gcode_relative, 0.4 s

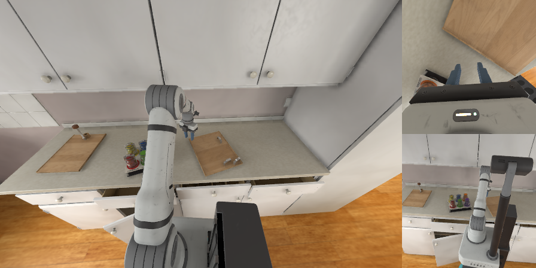R 42 -600 133, 0 1 -100, -88 48 1, 39. Base. Head -87 41. Camera -73 66 742, 4 -75 -66, -100 -5 0

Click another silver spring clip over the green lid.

G91 G1 X-84.5 Y-36.5 Z-22.7 A-0.1 B0.0 C-14.2 S38.9
